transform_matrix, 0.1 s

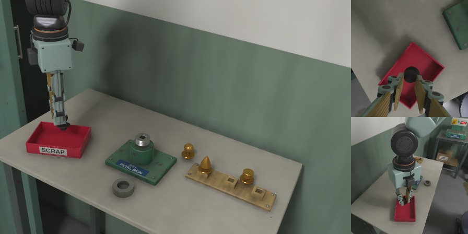R 783 423 105, 0 0 -100, -59 -81 0, 27. Camera 74 -277 713, 77 35 -53, 46 -88 8
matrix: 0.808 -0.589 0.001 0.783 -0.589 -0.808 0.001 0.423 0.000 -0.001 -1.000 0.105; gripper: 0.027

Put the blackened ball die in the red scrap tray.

matrix: 0.808 -0.589 0.001 0.783 -0.589 -0.808 -0.001 0.423 0.002 0.000 -1.000 0.094; gripper: 0.000
